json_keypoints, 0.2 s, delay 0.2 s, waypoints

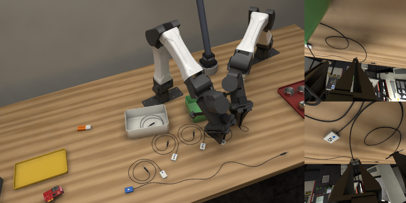R 429 -238 876, 55 25 -80, -41 91 1, 19. L 396 -123 869, 63 -18 -75, 29 96 1, 5. Camera 910 -663 1738, -66 24 -71, 44 89 -11
{"right": {"points": [363.4, -267.9, 971.2, 437.3, -255.4, 875.5, 421.4, -220.0, 875.8]}, "left": {"points": [319.9, -101.4, 959.1, 399.6, -111.6, 869.1, 392.4, -135.2, 868.8]}}

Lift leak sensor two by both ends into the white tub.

{"right": {"points": [347.0, -275.5, 1042.3, 420.4, -266.3, 946.7, 411.6, -238.5, 947.1]}, "left": {"points": [301.9, -103.4, 1021.4, 386.1, -133.2, 940.7, 377.4, -151.2, 940.7]}}
